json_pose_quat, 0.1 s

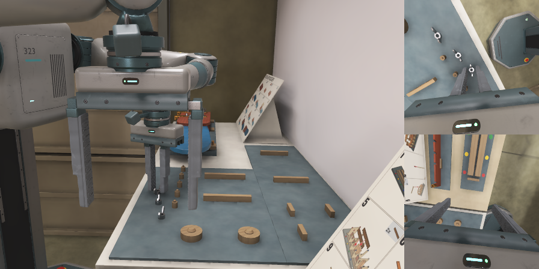R 642 -420 176, 0 0 -100, -96 -28 0, 128. L 493 -48 21, 0 0 -100, -99 11 0, 26. Base. Camera 837 -777 360, -29 93 -24, 95 30 2
{"right": {"position": [0.642, -0.420, 0.176], "rotation": [0.001, -0.798, 0.602, -0.001], "gripper": 0.128}, "left": {"position": [0.493, -0.048, 0.021], "rotation": [0.001, -0.668, 0.744, 0.000], "gripper": 0.026}, "base": [0.000, 0.000, 0.000]}

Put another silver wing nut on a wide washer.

{"right": {"rotation": [0.000, -0.798, 0.602, -0.002]}, "left": {"position": [0.492, -0.049, 0.014], "rotation": [0.000, -0.668, 0.744, -0.001]}}
